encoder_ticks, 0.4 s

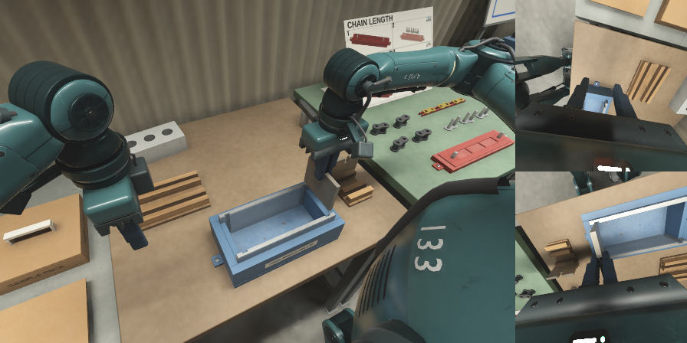R joints 89 35 -82 120 -87 97 -90, 358 -96 182, 0 0 -100, 7 100 0, 8. L joints 94 63 -78 121 99 -103 -35, 376 258 230, 0 1 -100, 100 -7 0, 44. Torso joints 402. Base. Camera 107 212 572, 59 -36 -72, -50 -87 2
3059,2445,1114,3418,1058,3152,1020,8,3112,2765,1162,3420,3175,879,1647,44,402,0,0,2048

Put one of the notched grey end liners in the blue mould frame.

3041,2450,1103,3426,1030,3135,1021,0,3112,2766,1162,3421,3175,879,1647,44,402,0,0,2048
